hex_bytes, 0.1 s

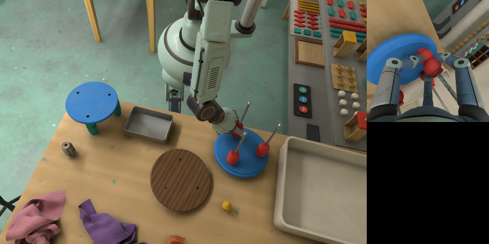R 248 876 513, 60 79 14, 77 -62 17, 31, tips 0 -19 145, 21 13 147, -23 14 147. Base. Camera 962, 5 85 52, 100 -6 0

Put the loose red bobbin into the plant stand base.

7FB7FD809800800800E44800800800800800800800800800800800800
